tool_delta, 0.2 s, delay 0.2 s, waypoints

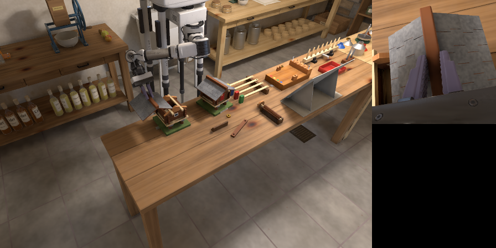R -194 805 1053, 38 71 -59, -84 -1 -55, 17. Base. Camera 1873, 0 69 72, 100 0 0

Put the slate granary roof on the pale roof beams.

R515452476500501501490 B500500500
